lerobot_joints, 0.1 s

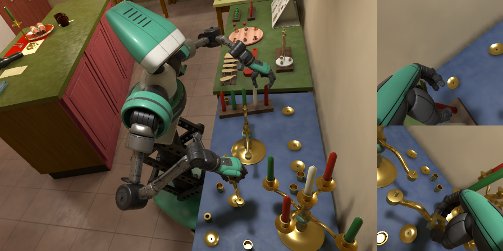R joints -11 50 39 137 70 -88 0, 377 -341 188, -1 -2 -100, 94 35 -1, 26, tips 15 26 124, 24 67 125, 6 67 125, -10 42 56, -22 42 51. L joints 76 59 -61 129 53 -88 62, 479 167 205, 0 0 -100, -100 0 0, 43, tips 15 -18 125, 24 -76 126, 6 -76 125, -10 -41 66, -22 -39 59. Torso joints 219. Base. Camera 503 -861 1022, -29 65 -70, 96 20 -22
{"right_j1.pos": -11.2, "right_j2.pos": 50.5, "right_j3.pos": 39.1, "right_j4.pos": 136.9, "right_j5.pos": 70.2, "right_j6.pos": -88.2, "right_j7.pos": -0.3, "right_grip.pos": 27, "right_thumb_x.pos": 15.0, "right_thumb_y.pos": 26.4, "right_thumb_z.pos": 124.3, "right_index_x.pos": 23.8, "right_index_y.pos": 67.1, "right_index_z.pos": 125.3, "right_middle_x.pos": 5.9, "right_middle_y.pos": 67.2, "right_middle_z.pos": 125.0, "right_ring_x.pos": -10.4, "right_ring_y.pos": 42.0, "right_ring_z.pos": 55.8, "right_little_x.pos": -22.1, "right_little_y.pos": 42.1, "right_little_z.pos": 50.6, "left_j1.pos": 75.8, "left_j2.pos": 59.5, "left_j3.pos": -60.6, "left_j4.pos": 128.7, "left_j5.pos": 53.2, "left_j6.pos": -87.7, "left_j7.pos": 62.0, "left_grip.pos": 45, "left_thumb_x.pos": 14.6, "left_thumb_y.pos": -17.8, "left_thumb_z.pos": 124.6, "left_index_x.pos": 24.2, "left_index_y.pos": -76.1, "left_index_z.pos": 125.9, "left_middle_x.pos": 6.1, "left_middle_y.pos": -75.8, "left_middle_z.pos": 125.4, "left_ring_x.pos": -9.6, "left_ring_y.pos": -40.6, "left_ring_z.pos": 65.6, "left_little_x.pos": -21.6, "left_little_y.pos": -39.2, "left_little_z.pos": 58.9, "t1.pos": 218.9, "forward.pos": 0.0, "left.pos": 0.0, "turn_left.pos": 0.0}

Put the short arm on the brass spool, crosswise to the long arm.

{"right_j1.pos": -5.4, "right_j2.pos": 56.1, "right_j3.pos": 33.6, "right_j4.pos": 136.4, "right_j5.pos": 77.5, "right_j6.pos": -87.3, "right_j7.pos": -2.4, "right_grip.pos": 11, "right_thumb_x.pos": 17.2, "right_thumb_y.pos": 46.8, "right_thumb_z.pos": 118.3, "right_index_x.pos": 22.6, "right_index_y.pos": 58.4, "right_index_z.pos": 122.5, "right_middle_x.pos": 5.5, "right_middle_y.pos": 57.6, "right_middle_z.pos": 121.2, "right_ring_x.pos": -10.2, "right_ring_y.pos": 41.9, "right_ring_z.pos": 56.0, "right_little_x.pos": -21.4, "right_little_y.pos": 41.2, "right_little_z.pos": 50.9, "left_j1.pos": 75.7, "left_j2.pos": 59.6, "left_j3.pos": -60.6, "left_j4.pos": 128.8, "left_j5.pos": 53.3, "left_j6.pos": -87.7, "left_j7.pos": 62.0, "left_grip.pos": 45, "left_thumb_x.pos": 14.7, "left_thumb_y.pos": -18.4, "left_thumb_z.pos": 124.6, "left_index_x.pos": 24.2, "left_index_y.pos": -75.7, "left_index_z.pos": 125.8, "left_middle_x.pos": 6.1, "left_middle_y.pos": -75.0, "left_middle_z.pos": 125.4, "left_ring_x.pos": -9.7, "left_ring_y.pos": -40.6, "left_ring_z.pos": 64.7, "left_little_x.pos": -21.3, "left_little_y.pos": -39.3, "left_little_z.pos": 58.7, "t1.pos": 219.0, "forward.pos": 0.0, "left.pos": 0.0, "turn_left.pos": 0.0}
